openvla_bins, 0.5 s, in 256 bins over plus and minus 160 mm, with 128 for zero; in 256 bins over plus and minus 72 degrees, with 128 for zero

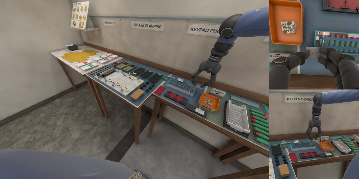R 471 -42 653, -1 75 66, -78 -42 46, 23, tips 0 -24 176, 15 22 178, -15 22 178. Camera 470, 0 -76 -65

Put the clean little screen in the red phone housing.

36 141 112 128 129 129 14 128 128 128 128 128 128 128 128 128
